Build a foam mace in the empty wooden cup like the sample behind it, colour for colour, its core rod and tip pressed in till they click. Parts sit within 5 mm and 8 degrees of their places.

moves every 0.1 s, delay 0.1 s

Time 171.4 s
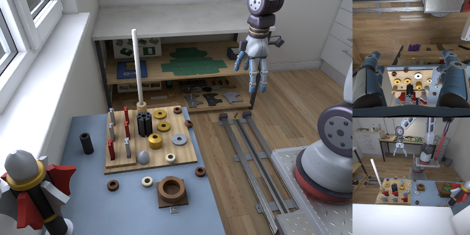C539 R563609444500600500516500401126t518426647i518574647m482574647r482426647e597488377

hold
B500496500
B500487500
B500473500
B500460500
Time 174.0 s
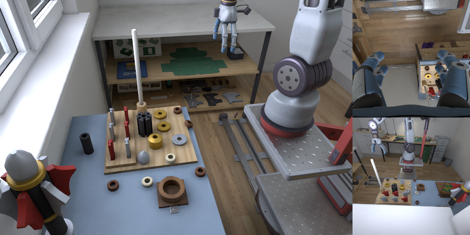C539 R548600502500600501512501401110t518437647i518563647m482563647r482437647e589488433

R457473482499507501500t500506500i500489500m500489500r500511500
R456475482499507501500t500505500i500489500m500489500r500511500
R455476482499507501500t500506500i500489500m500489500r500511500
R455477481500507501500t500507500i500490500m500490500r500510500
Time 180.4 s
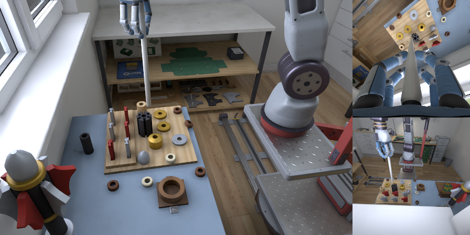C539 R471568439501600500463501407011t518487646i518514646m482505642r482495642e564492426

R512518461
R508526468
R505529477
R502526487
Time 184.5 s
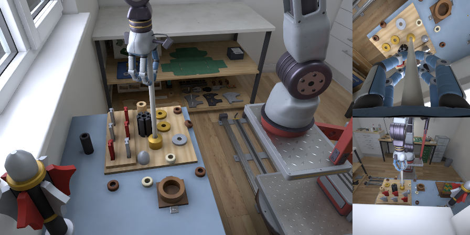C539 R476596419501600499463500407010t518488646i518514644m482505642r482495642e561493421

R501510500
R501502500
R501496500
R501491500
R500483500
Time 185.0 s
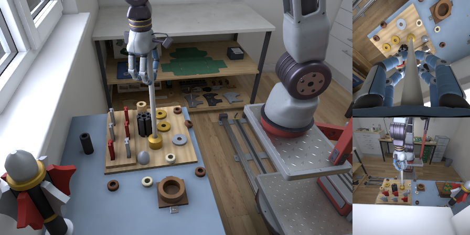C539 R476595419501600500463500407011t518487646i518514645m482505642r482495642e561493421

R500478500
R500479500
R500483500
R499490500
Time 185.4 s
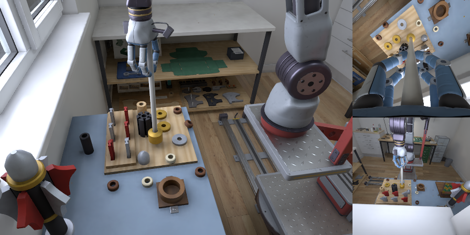C539 R476587419501600500463500407011t518487646i518514645m482505642r482495642e564492421

R500496500
hold
hold
R501495499
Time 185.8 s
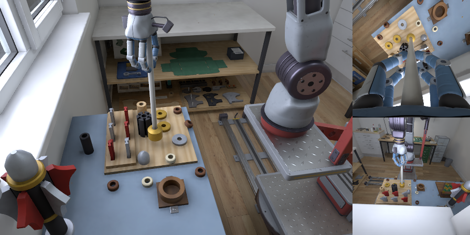C539 R476585419501600500463500407011t518487646i518514645m482505642r482495642e565491421

R502491495
R506488485
R509488474
R513490465
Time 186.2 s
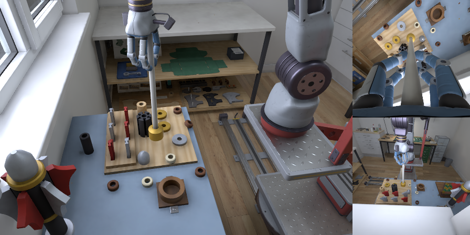C539 R478581415501600500463500407011t518487646i518514645m482505642r482495642e567491421

R514495460
R515498458
R514501458
R513502458
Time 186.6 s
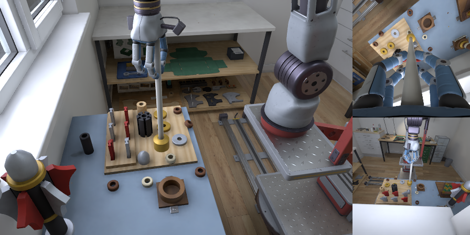C539 R484579398500600500463500407011t518487646i518514645m482505642r482495642e572490417

R512503458
R512504458
R512506459
R511508462
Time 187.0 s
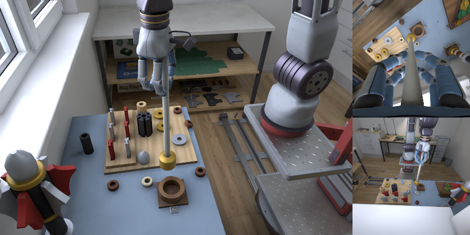C539 R489580381501600500463500407011t518487646i518514645m482505642r482495642e573490414

R510511468
R507512480
R503511491
hold
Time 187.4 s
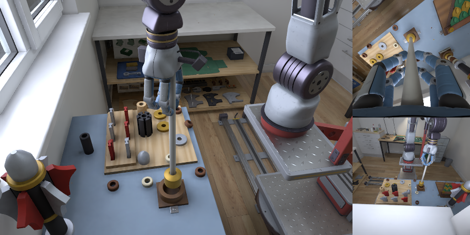C539 R492585369500600500463500407011t518487646i518514645m482505642r482495642e571491410

R500502499
R500500500
hold
hold
hold
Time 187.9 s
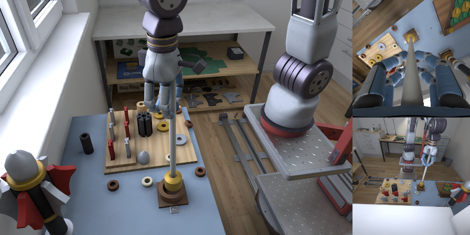C539 R492586369501600500463500407011t518487646i518514645m482505642r482495642e571491409

hold
R498503500
R497505500
R497507500
R499506500
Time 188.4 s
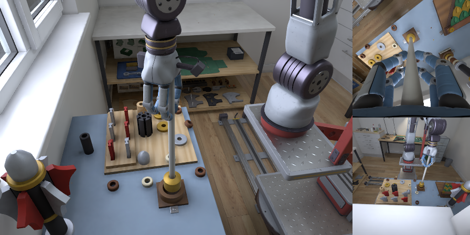C539 R492587369501600500463500407011t518487646i518514645m482505642r482495642e570491409

R499509500
R500511500
R500509500
hold
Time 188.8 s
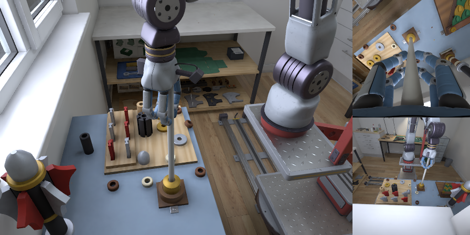C539 R491592369501600500463500407011t518487646i518514645m482505642r482495642e568492408

hold
hold
R500505500
R500509500
R500511500
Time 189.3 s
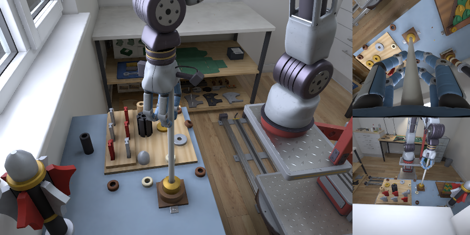C539 R491593369501600500463500407011t518487646i518514645m482505642r482495642e568492408

R500509500
R500506500
R500503500
R500503500
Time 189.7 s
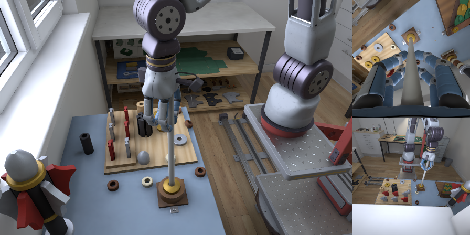C539 R491596369501600500463500407011t518487646i518514645m482505642r482495642e567492407

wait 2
R500503500t500509497i500488496m500493497r500507497
R500504500t500499500i500499500m500499500r500501500
Ri500501500m500501500r500499500
hold
R500503500t500500499m500501500r500499500
R500502500t500499500i500501500m500501500r500499500
R500501500t500495500i500505500m500505500r500495500
R500499500t500490500i500511500m500512502r500488502
R500494500t500489500i500513501m500517503r500483503
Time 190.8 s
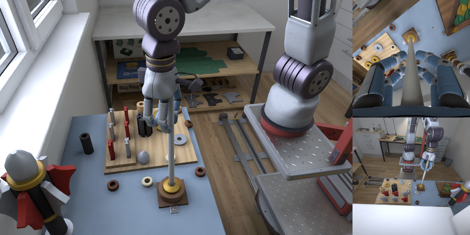C539 R491596369501600499463500407021t518482646i518518646m482510643r482490643e566492407

R500487500t500489500i500513501m500518503r500482503
R500473500t500490501i500512501m500516502r500484502
R500461500t500489500i500512500m500515501r500485501
R500452500t500489500i500512500m500513500r500487500
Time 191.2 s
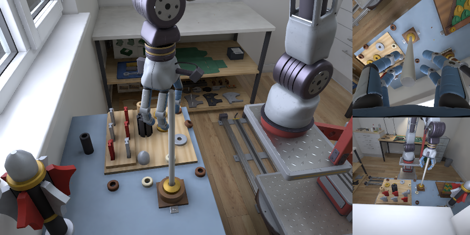C539 R491588369501600500463500407050t518468647i518534647m482530647r482470647e569491408

R499450500t500491500m500510500r500490500
R498458504500502498500t500495500i500504500
R496470509499505496500
R493486517497510494500
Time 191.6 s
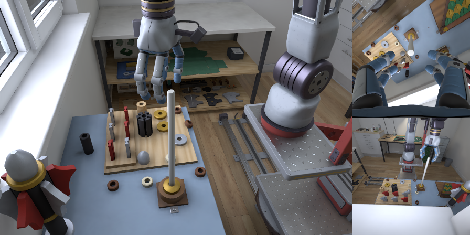C539 R491569370502600499462500408070t518458647i518543647m482542647r482458647e573490411

R492498524496514491500m500501500r500499500
R492507529495516490500
R492511531494516490500
R494515534493516491500
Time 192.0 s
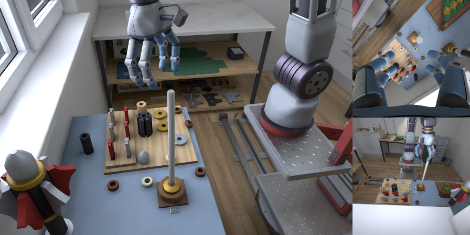C539 R488569380513599491444500417070t518457647i518543647m482542647r482458647e569491413

R496519536493516491500
R499523539492516492500
R500527541492516492500
R503530544492516492500
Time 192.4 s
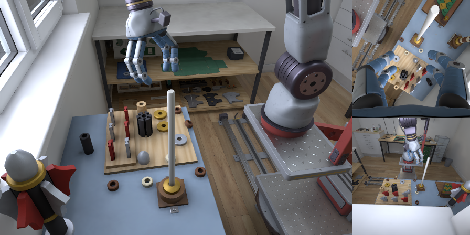C539 R487577395522594475426500433070t518457647i518543647m482542647r482458647e564492418

R505533545491516493500
R507535546491515494500
R509536545492513495500
R510536544492512496500
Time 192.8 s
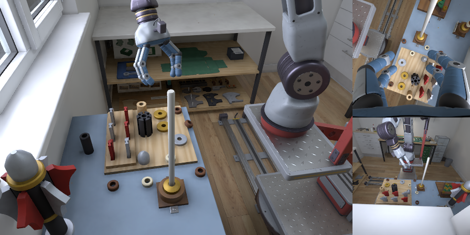C539 R490591414524588458413500451070t518457647i518543647m482542647r482458647e559494426

R511536544492512496500
R511537544492512496500
R512538543492512497500
R512538543492512498500
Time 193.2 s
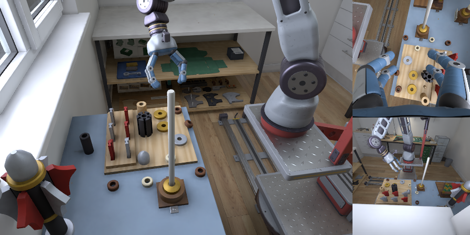C539 R494606432520580443406500467070t518457647i518543647m482542647r482458647e552498438

R511538543492511498500
R511539542492511498500
R510540542492512498500
R509541541492512498500
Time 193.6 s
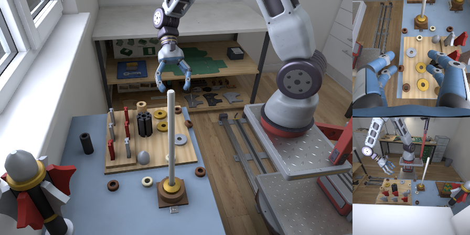C539 R499623449511571431401500484070t518457647i518543647m482542647r482458647e545506455

R507542538492512499500
R506541531493510500500
R504539523495508500500
R501530513
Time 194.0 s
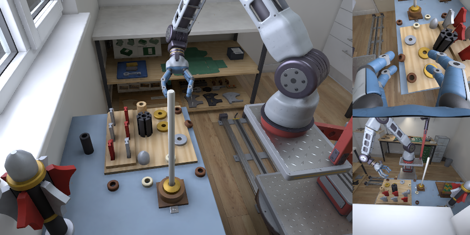C539 R502640464500563422400500499070t518457647i518543647m482542647r482458647e539520475

R501519505499502500500
R500508501
R500503500
hold
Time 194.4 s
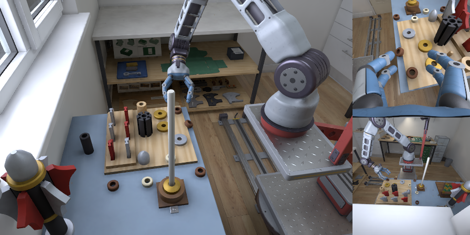C539 R502647466498561421400500503070t518457647i518543647m482542647r482458647e537527481

hold
hold
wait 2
R500508501t500504500i500497500m500497500r500503500
R499516502t500507500i500493500m500493500r500507500
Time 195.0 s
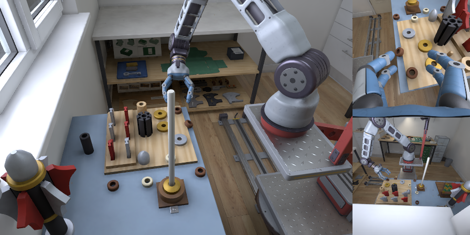C539 R502647466498561421400500502070t518457647i518543647m482542647r482458647e537527481

R499523501t500510500i500490500m500490500r500510500
R500523500t500511500i500489500m500489500r500511500
R500520500t500511500i500488500m500488500r500512500
R500514501t500502500i500498500m500497500r500502500
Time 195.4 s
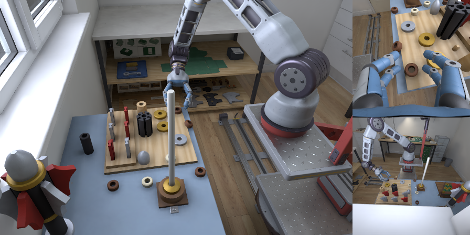C539 R502656466498561421400500502047t518469647i518532647m482532647r482468647e534533485

R500507500t500504499i500494499m500494499r500506499
Rt500503500i500498500m500498500r500502500
R500500500t500504500i500495500m500496500r500505500
Rt500501500i500497500m500497500r500503500
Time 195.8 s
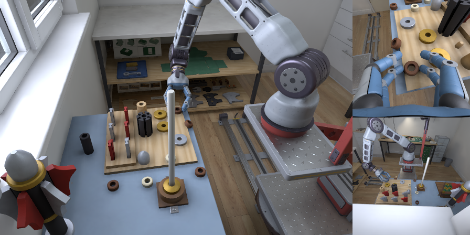C539 R502659466498561421400500503036t518475646i518527646m482526646r482474646e533536486

Rt500501500i500499500m500499500r500501500
R500498500i500499500m500499500r500502500
R500495500t500504499i500495499m500495499r500505499
R500485500t500503499
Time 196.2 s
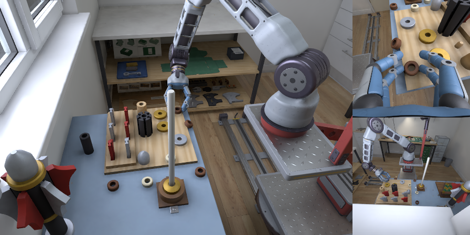C539 R502658467498561421400500503032t518476646i518525646m482525647r482476647e533536486

R500477500t500500501i500500501m500499500r500501500
R500475500t500498501i500502501
R500479500
R500487500m500499500
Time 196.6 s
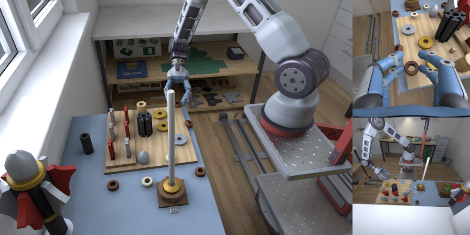C539 R502650467498562421400500503030t518477647i518523647m482524647r482476647e536530483

hold
Rm500498500
hold
R500499500
R500494499
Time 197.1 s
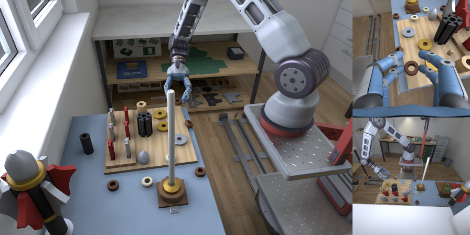C539 R502647467498561421400500503031t518476647i518523647m482524647r482476647e537528482

R499488498m500498499
R499477493
R499467487
R498459478500499500500
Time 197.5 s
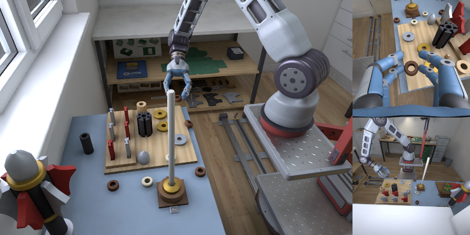C539 R501640465498562421400500503031t518476647i518523647m482524647r482476647e538524479

R497457471
R497457466500498500500r500502499
R497458464
R497460462500499500500
